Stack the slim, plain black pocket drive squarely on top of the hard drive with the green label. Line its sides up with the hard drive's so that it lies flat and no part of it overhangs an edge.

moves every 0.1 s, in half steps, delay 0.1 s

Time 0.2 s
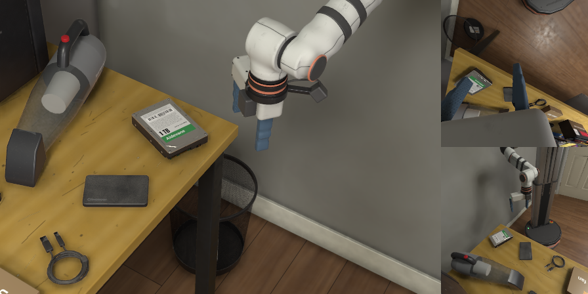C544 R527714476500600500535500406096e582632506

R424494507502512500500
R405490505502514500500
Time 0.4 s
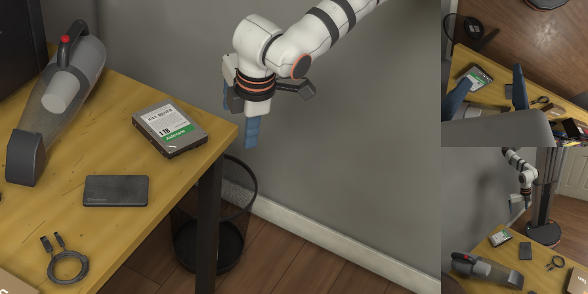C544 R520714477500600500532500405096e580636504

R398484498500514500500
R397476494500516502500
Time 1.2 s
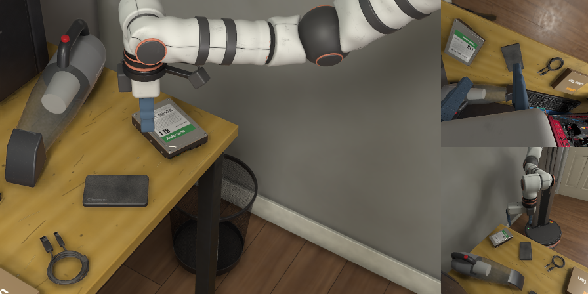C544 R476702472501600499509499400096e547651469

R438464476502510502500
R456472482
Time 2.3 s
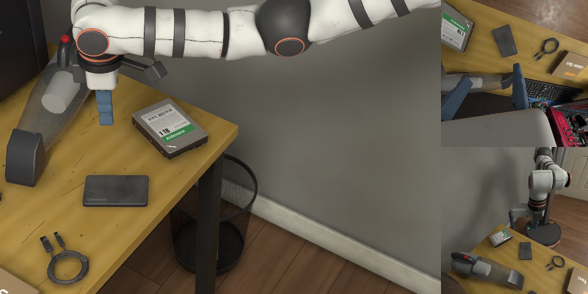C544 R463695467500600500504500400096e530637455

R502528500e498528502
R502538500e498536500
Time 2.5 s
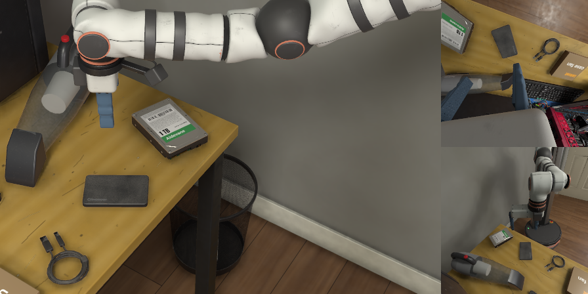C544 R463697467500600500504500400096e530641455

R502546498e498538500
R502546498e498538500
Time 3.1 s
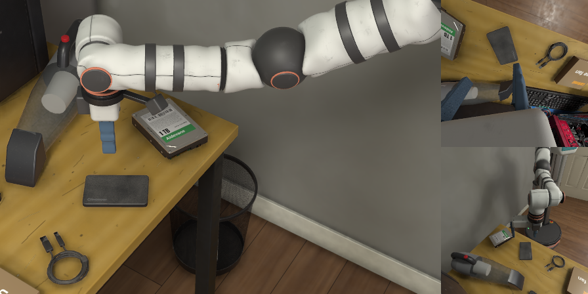C544 R463711467500600500504500400096e530652455

R502538498e500540502
R504538497e500540502
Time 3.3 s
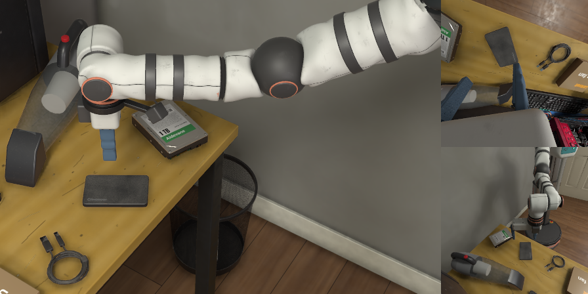C544 R463716467500600500504500400096e530656455

R504538499e500538502
R504538499e498536502
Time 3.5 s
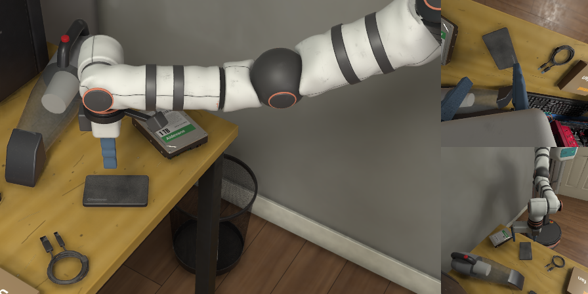C544 R463720467500600500504500400096e530661455

R502534500e498536502
R502534500e498538502
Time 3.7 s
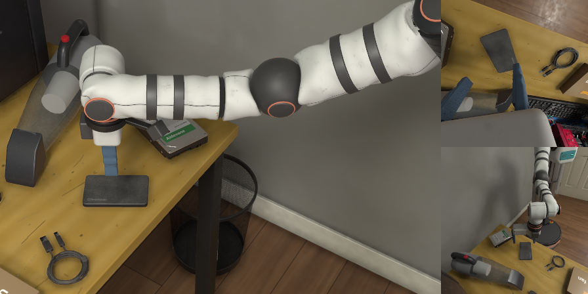C544 R463725467500600500504500400096e530665455

R502538500e498538502
R504538499e498538500
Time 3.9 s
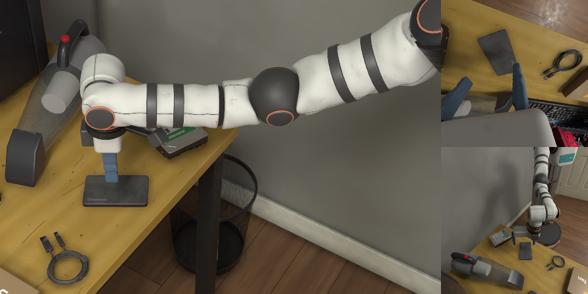C544 R463730467500600500504500400096e530672455

R504536497e500538500
R502532498e498536502
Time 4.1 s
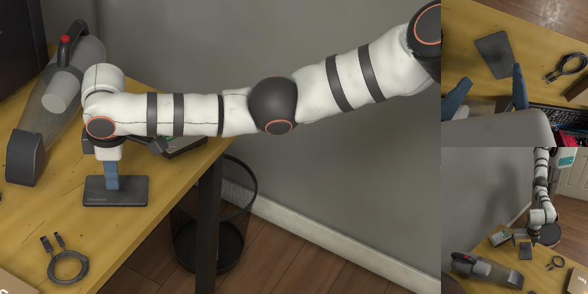C544 R463734467500600500504500400096e530674455

R502524500e499538504
R502512500e501526504
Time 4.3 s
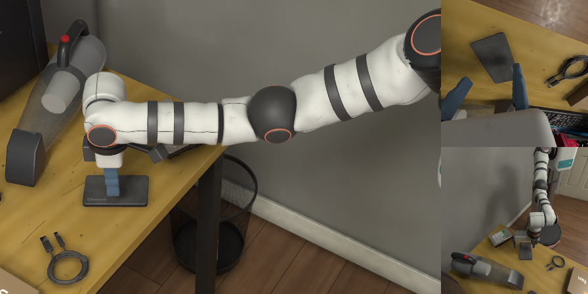C544 R463738466500600500504500400096e530681455

hold
hold
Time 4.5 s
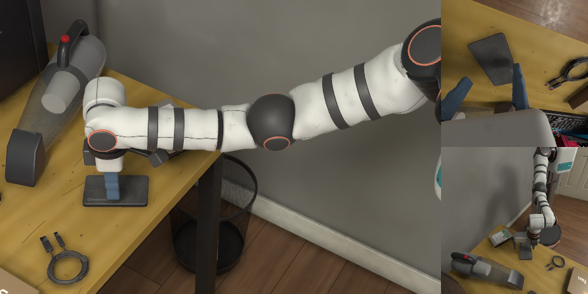C544 R463739467500600500504500400096e530682455

R504514499
R504530501498500500500
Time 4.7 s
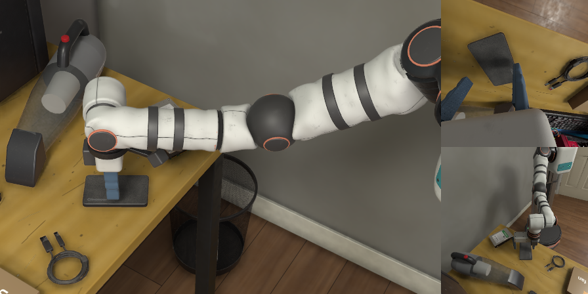C544 R463739467500600500504500400096e530682455

R504530499
R502524500
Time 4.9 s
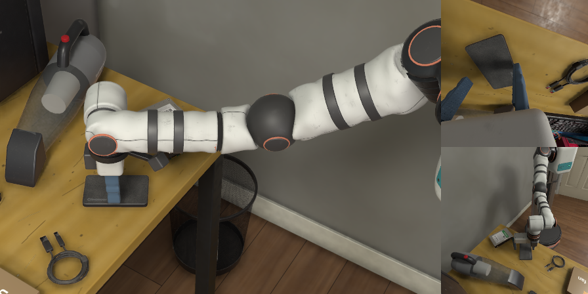C544 R463744467500600499504499400096e529681454

R502518500
R504512499
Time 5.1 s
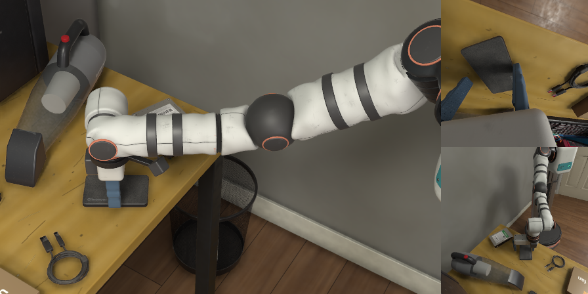C544 R463746467500600499504499400096e529681454

hold
hold
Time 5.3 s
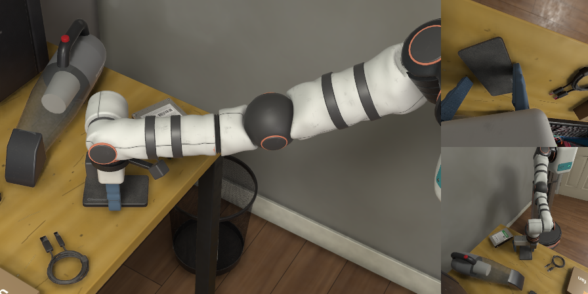C544 R463747467500600499504499400096e529680454

hold
R502500498
R502500498500500500472
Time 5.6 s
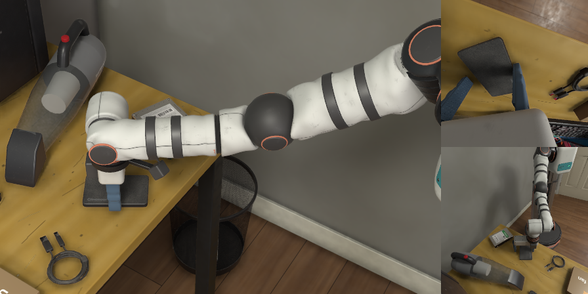C544 R463747467500600500504500400096e529680454

hold
R504498499
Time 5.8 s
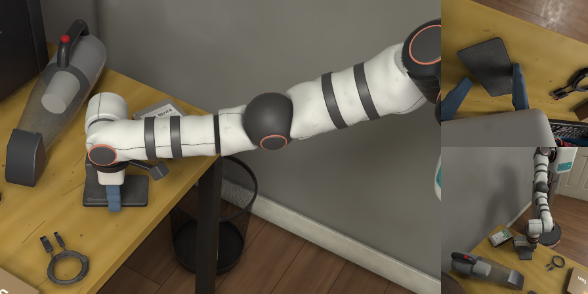C544 R463748467500600499503499400096e528679453

hold
R504494501
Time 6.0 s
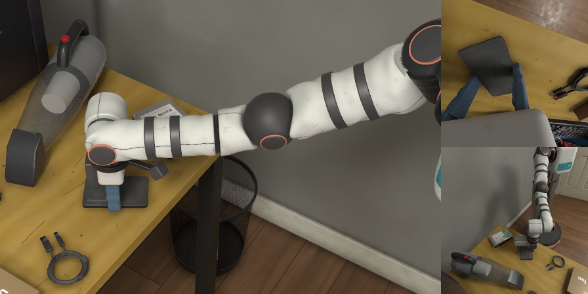C544 R463748467500600499504499400074e528680453

R502478508
R499460516500504500500
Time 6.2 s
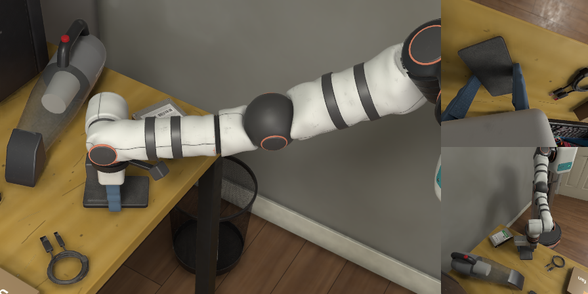C544 R463747467500600500504500400074e529680454

R500452531500514500500
R500454543500526500500
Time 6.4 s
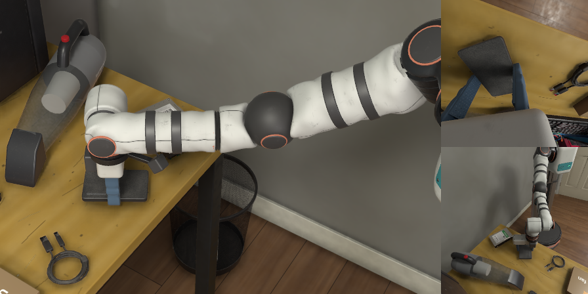C544 R462742470500600499501499400074e529680457

R502462551500534500500
R503470555502536500500
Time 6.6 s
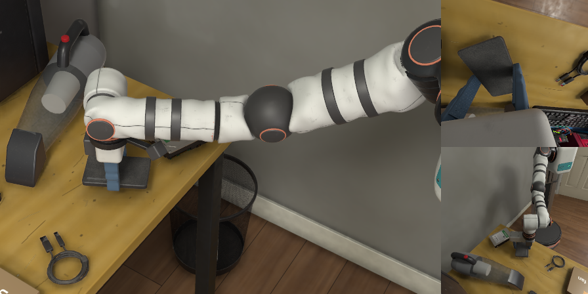C544 R462738473500600499492499400074e529679458

R507478556502534500500
R513482556500534500500
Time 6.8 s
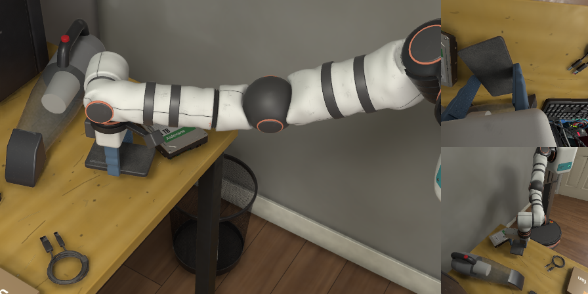C544 R462735481500600500475500403074e528676463

R518486558502534500500
R522490557502536500500
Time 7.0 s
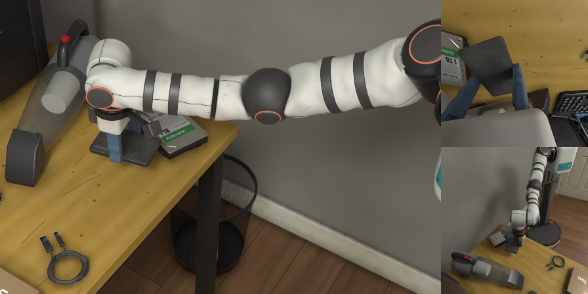C544 R463734486500600499465499406074e528676465

R526494556502536500500
R529496553502534500500
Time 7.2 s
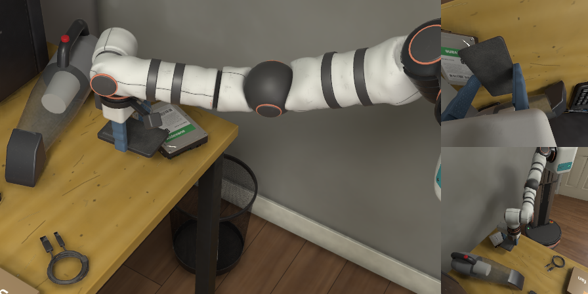C544 R465733493500600500452500412074e529675468

R533500553500534500500
R535504550500534500500
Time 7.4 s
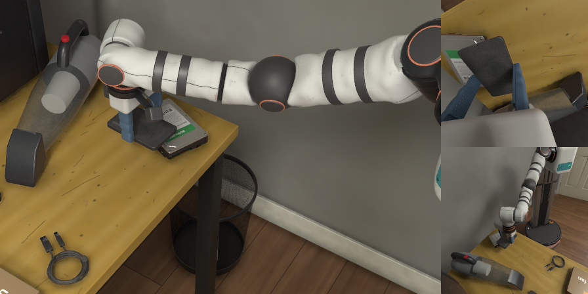C544 R469733500500600500438500421074e533677475

R533506544500532500500
R532508536502528500500
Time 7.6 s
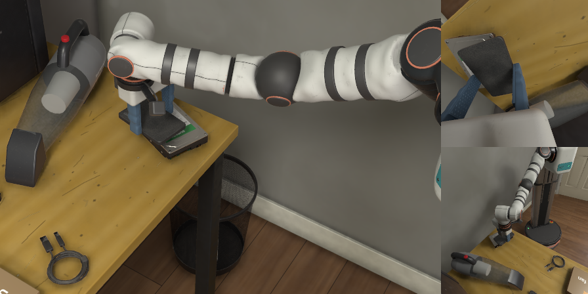C544 R472733505500600500430500428074e535677477

R528512529502518500500
R523512522500508500500
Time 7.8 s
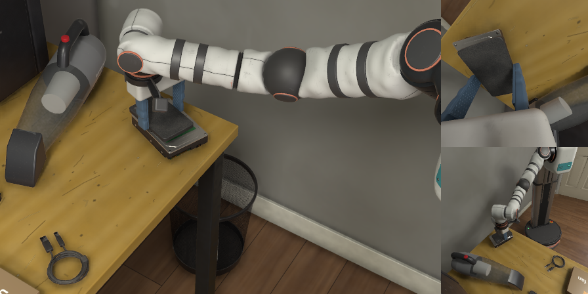C544 R475735509500600500423500437074e538679481

R513506512
R507500503
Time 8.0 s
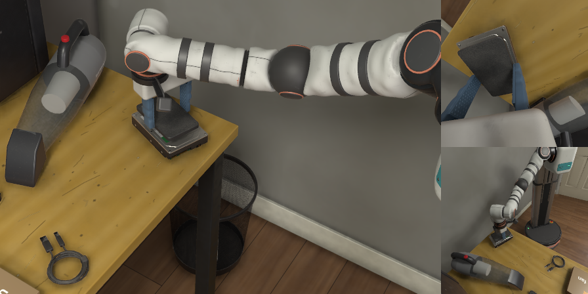C544 R477736512500600500421500439074e540679484

hold
hold
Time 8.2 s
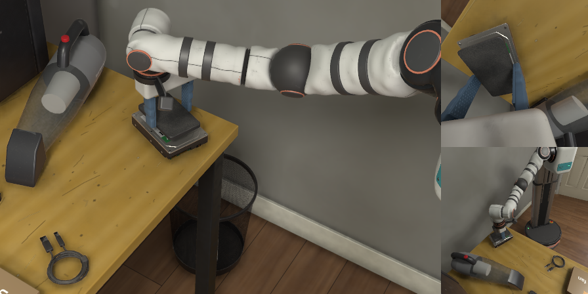C544 R478737513500600500420500439074e540679484

hold
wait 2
R505496497
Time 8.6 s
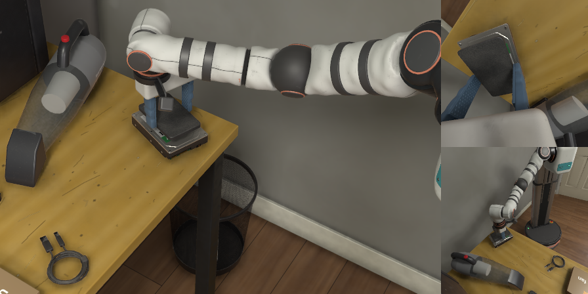C544 R478737513500600500420500439074e540679484

hold
hold
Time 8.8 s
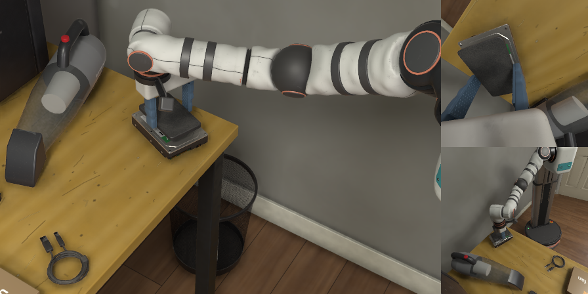C544 R478737512500600500420500439074e541679484

hold
R502506498
R500514500500502500500
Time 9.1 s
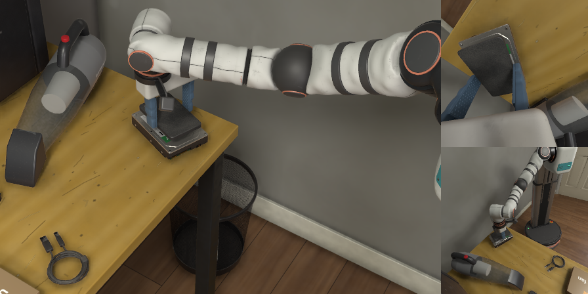C544 R478737512500600500420500439074e541679485

R500514500
R504512497
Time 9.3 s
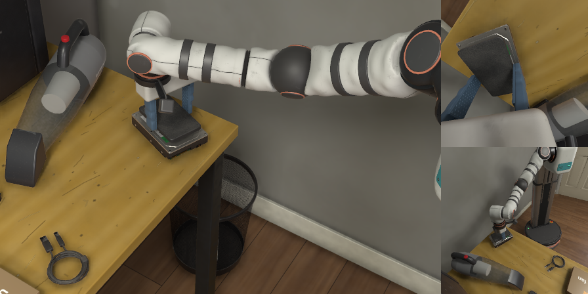C544 R478738513500600500420500440074e540679483

R504510497
R504506499
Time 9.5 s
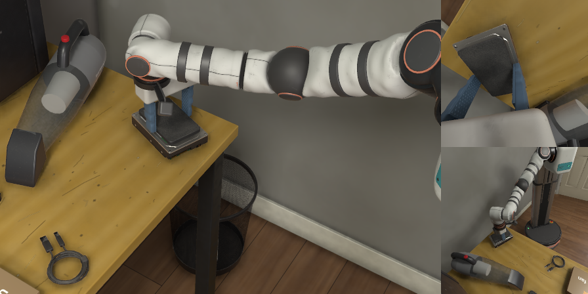C544 R478741512500600500420500440074e539679482

hold
hold
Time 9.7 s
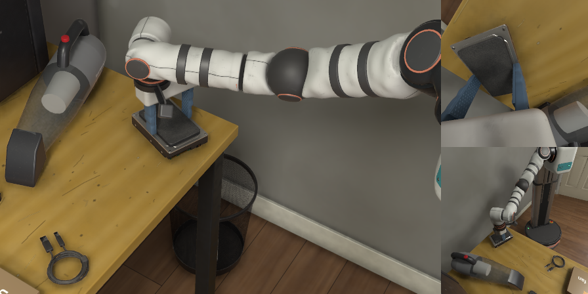C544 R478741513500600500420500440074e539679482

hold
R504498497500500500522
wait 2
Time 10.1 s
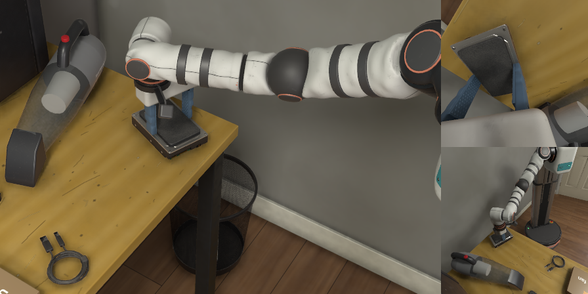C544 R478741513500600500420500440074e539679482

hold
hold
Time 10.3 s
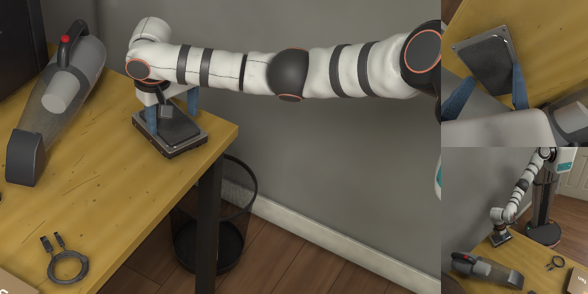C544 R478741513500600500420500440096e539679482

hold
R502488498
R499472494
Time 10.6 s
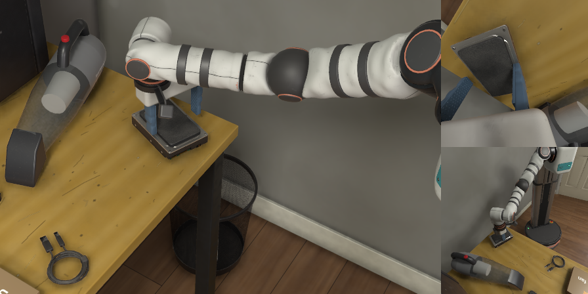C544 R478741512500600500420500440096e539679482

R502450487
R512426477
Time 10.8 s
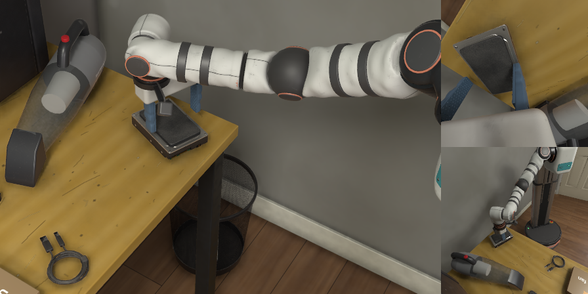C544 R477738512500600500420500440096e539679483

R523424471
R528442468
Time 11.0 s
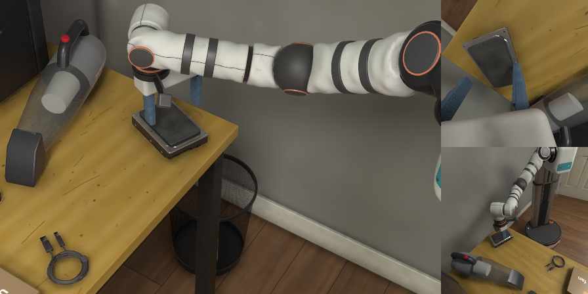C544 R478731510500600501420500440096e543679487

R525466474
R513486485
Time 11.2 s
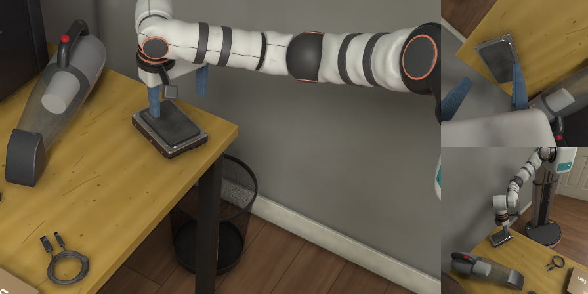C544 R481724507500600501420501440096e548677493

hold
hold
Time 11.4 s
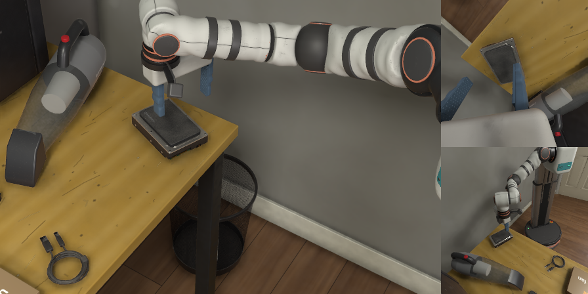C544 R482722505500600501420500440096e550675496

hold
hold
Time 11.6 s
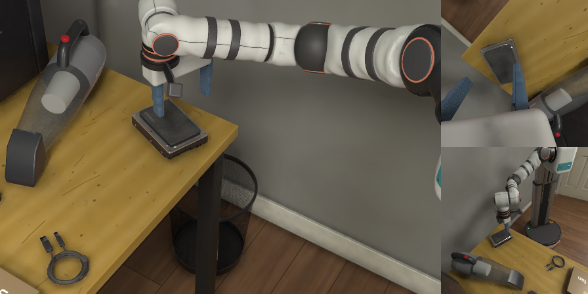C544 R482722505500600500420500440096e550675496

hold
hold
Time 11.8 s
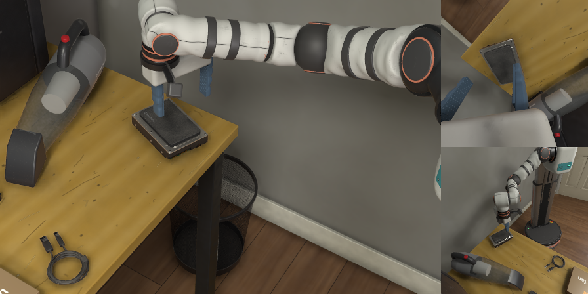C544 R482722505500600500420500440096e550675496

hold
hold
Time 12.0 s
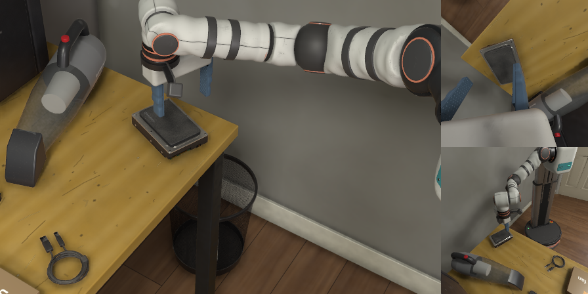C544 R482722505500600500420500440096e550675496

hold
hold
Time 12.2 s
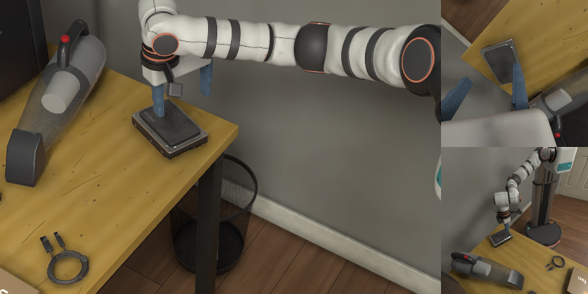C544 R482722505500600500420500440096e550675496

hold
hold
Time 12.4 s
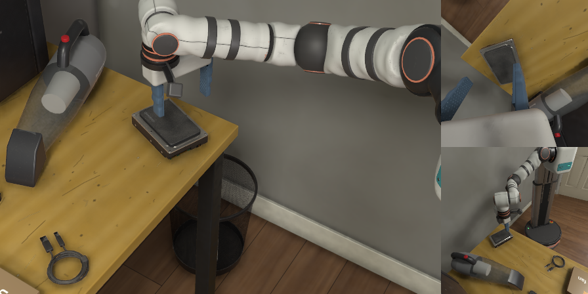C544 R482722505500600500420500440096e550675496

done
